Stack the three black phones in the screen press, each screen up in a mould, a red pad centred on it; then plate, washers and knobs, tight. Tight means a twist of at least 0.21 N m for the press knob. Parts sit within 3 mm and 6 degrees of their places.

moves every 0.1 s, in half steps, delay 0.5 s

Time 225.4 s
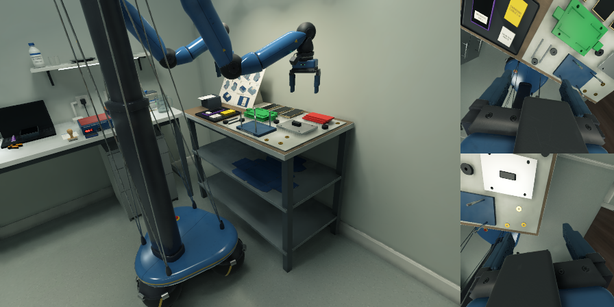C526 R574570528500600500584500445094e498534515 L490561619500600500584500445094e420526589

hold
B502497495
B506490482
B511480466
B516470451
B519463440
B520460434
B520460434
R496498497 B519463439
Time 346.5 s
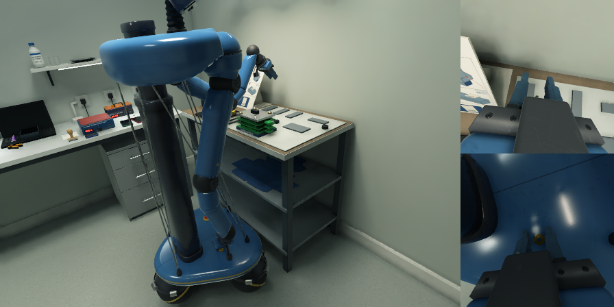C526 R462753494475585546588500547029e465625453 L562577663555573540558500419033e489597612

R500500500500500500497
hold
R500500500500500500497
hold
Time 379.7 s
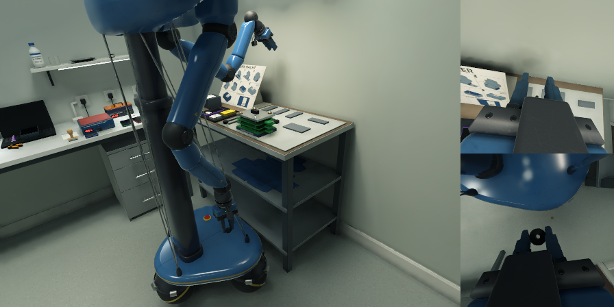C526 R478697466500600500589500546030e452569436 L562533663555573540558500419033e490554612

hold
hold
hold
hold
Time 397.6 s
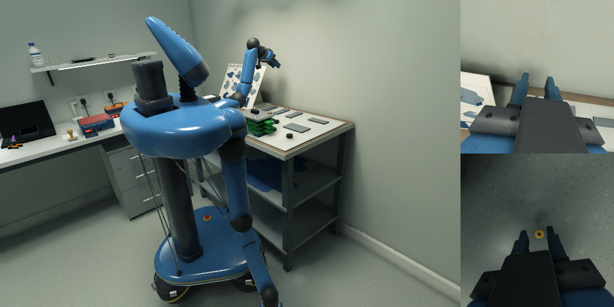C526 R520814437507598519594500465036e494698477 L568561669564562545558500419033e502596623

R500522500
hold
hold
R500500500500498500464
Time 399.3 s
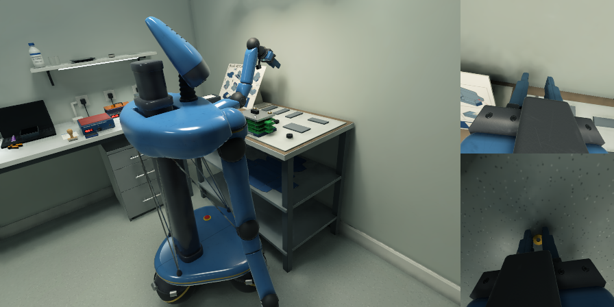C526 R520822437507598519594500466020e500696463 L568561669564562545558500419033e502597623

R500482500e500480498 L500482500e500484500
R500472500e503470496 L500470500e500472500
R500462500e500464502 L498462500e500464500
R500452500e494462515 L498454500e500456498
R500448500e491464521 L500448500e500450498
R500452502e494462515 L500450500e500452498
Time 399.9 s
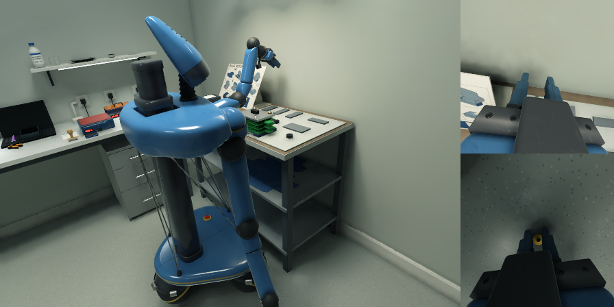C526 R520821437507598519594500466020e499695464 L568560669564562545558500419033e502596622

R500458500e499460504 L500458500e500460500
R500460500e500460500 L500460500e500462500
R500462500e503458496 L500462500e502464500
R500460500e500458498 L500460500e502464500
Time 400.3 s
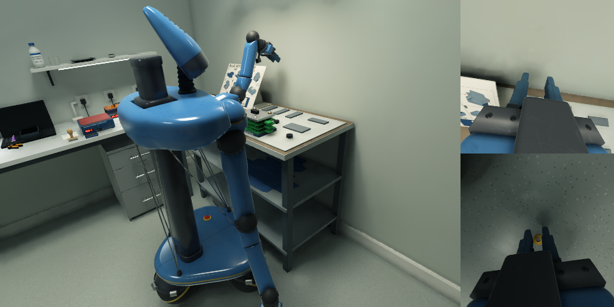C526 R520812437507598519594500466020e499688465 L568551669564562545558500419033e502588622

R500456498e500460502 L500458500e500460500
R500460500e500458498 L500460500e500462500
R500460500e500460498 L498460500e500462500
R500460500e500460498 L498462500e500464500
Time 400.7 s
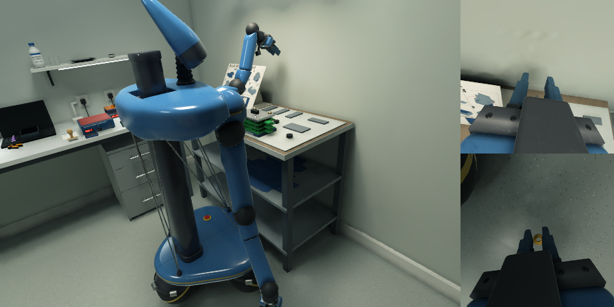C526 R520802437507598519594500466020e498680467 L568541669564562545558500419033e502577622

R500460500e500460500 L500458500e500462500
R500462500e503460496 L500462500e502462498
R500462500e500460498 L500462498e502464498
R500460500e500460500 L500460500e500462498
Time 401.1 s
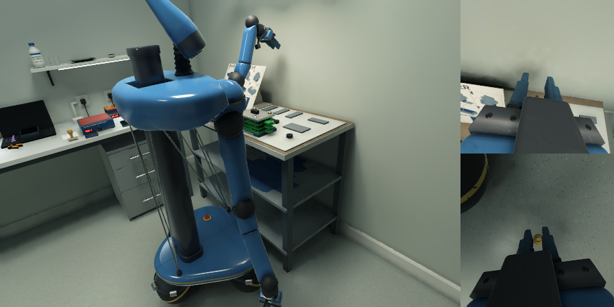C526 R520793437507598519594500466020e498671467 L568532669564562545558500419033e502568622

R500458500e500460502 L500458500e500460500
R500458500e500460500 L498458500e500460500
R500458500e500460500 L500458500e500460500
R500462500e503458496 L500460500e500462500
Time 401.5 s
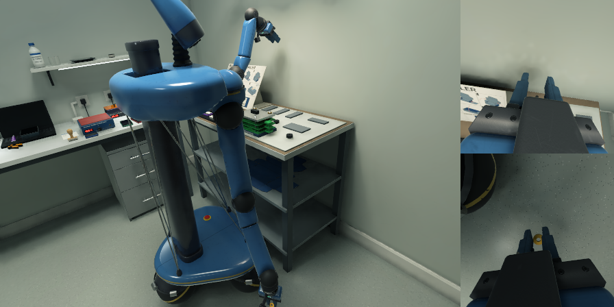C526 R520785437507598519594500466020e498662467 L568524669564563545558500419033e502560622

R500462500e503458494 L500462500e500464500
R500466500e506456485 L500468500e502470500
R500476502e512458476 L500476500e502478500
R500486500e507476483 L500486500
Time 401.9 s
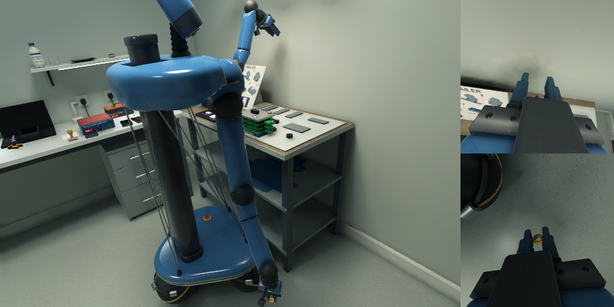C526 R520775437507598519594500466020e498653467 L568515669564562545558500419033e502551622

hold
hold
hold
hold
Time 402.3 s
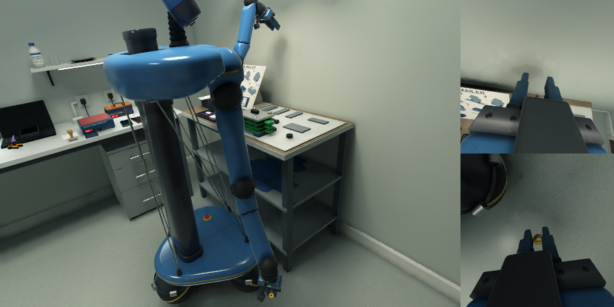C526 R520768437507598518594500466020e499644465 L568507669564562545558500419033e502543622

R511476494 L496520497500500502500
R524450488 L496544497
R537428485 L498570500497500504500
R547412485 L496584499495500505500
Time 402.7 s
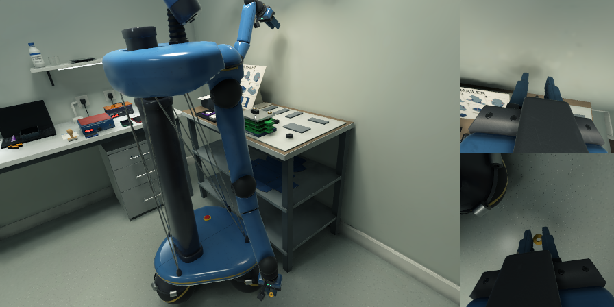C526 R520767437507598518594500466020e500640463 L568506669564563545558500419033e502541622

R551406486 L494590497495500507500
R551406488 L495590495495500507500
R552406492 L495590495495500505500
R553404496 L494590497495500505500
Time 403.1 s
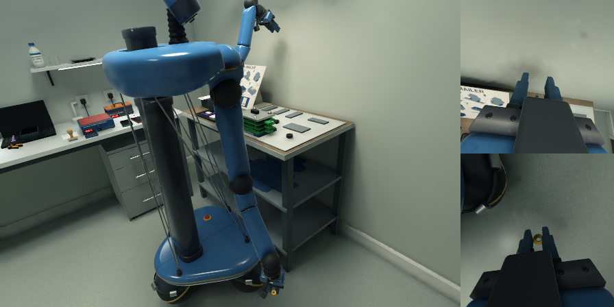C526 R524760435507598518594500466020e497642470 L568512669563563545558500419033e503546623

R553404500 L494592497495500507500
R552404502 L495590495495500507500
R552404506 L495590495495500507500
R551404508 L494590497497500506500
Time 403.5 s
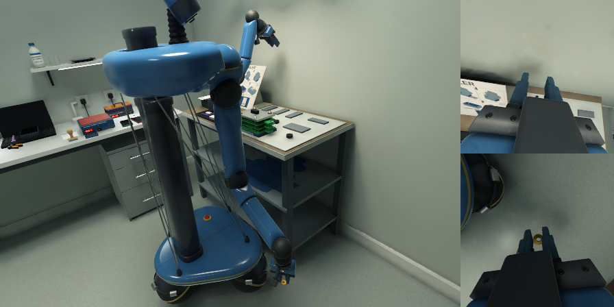C526 R535739432507598518594500466020e493643480 L567533668560568543558500419033e502562622

R551404512 L494590497497500506500
R548404516 L494590497495500505500
R548406518 L495586495495500505500
R544412519 L495580495495500505500
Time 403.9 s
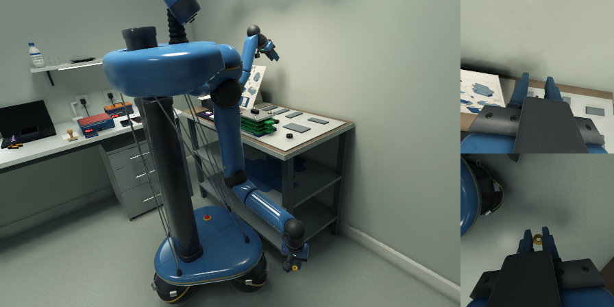C526 R546719432507598518594500466020e492643481 L565553667557572540558500419033e500578621

R534430515 L496560497497500506500
R522452512 L498538500
R513474508 L498518498
hold
